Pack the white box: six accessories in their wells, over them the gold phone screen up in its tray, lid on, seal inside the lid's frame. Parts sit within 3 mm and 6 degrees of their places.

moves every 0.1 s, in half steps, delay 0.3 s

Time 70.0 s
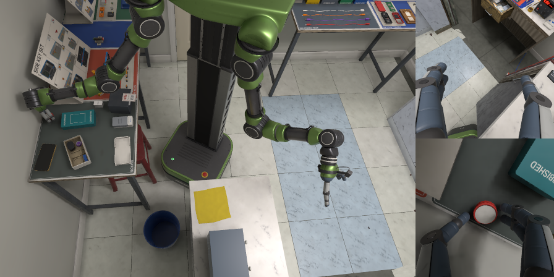C563 R303828450500600500568500426053t500465645i512535647m488535647e397763463 L647772335546577455437493423126t500575645i512426647m488426647e574778415

Rt500500501i500499500
Rt500503500i500497500m500497500
Rt500505500i500495500m500495500
Rt500506499
Rt500505500i500496500m500495500
Rt500505500i500496500m500496500
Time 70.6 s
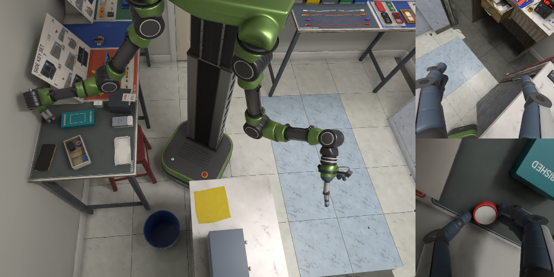C563 R303829450500600500568500426045t500469645i512531646m488531646e397763463 L647772335546577455437493423126t500575645i512426647m488426647e574778415

Rt500499500i500501500m500496500
Rt500502500i500499500m500499500
Rt500505498i500496499m500497499
Rt500510498i500493499m500495499
Rt500508498i500495499
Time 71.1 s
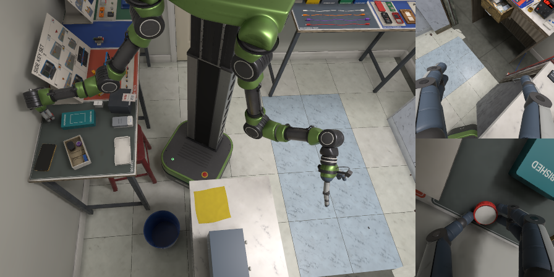C563 R303829450500600500568500426039t500472646i512529647m488527647e397763463 L647772335546577455437493423126t500575645i512426647m488426647e574778415

Ri500494499m500494499
hold
Rt500507498
Rm500493498
Rt500508498
Ri500493498
hold
R501494501
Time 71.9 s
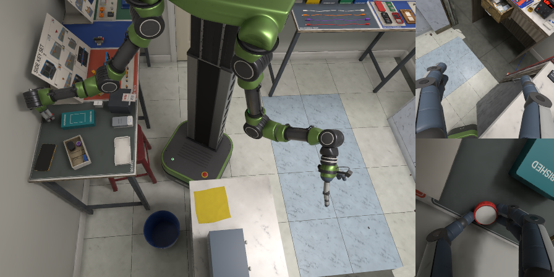C563 R303829450500600500568500426036t500474645i512528646m488527646e397763463 L647772335546577455437493423126t500575645i512426647m488426647e574778415

R501468501
R504436499499500504500
R515404481492500523500
R530388463485500544500
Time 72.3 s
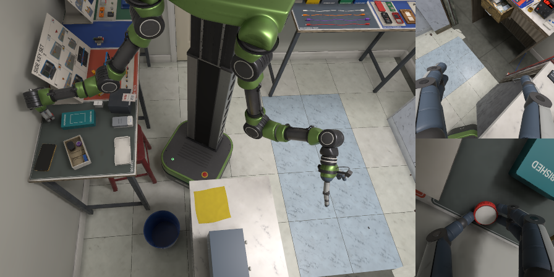C563 R303829450500600500568500426036t500474645i512528646m488527646e397763463 L647772335546577455437493423126t500575645i512426647m488426647e574778415

R548398441476498568500
R559422427469498587500
R564456425469498590500
R555484434472498578500
